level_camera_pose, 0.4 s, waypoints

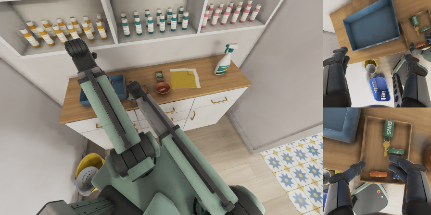R -178 689 534, -14 89 44, 87 -10 48, 53, tips 0 -36 145, 12 34 146, -12 34 146. L -354 478 492, -20 93 31, 97 24 -9, 126, tips 0 75 145, 12 -74 147, -12 -74 147. Camera 747, 0 84 54, 100 0 0
R456672384486589544587490548053t500500500i500500500m500500500 L411620373480593531597524491126t500500500i500500500m500500500

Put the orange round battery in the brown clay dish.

R458673380485589542586491550053
